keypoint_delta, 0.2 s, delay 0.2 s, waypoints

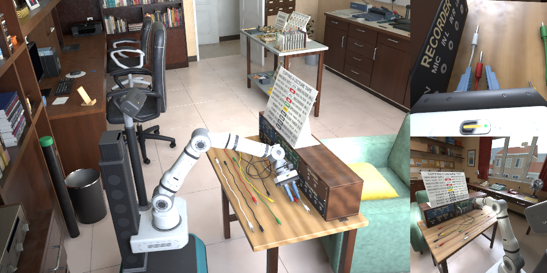R 352 1096 1402, 31 73 -61, -89 1 -45, 27. Camera 1862, -3 47 88, 100 7 0

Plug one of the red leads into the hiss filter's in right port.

R500500500476500488524500512
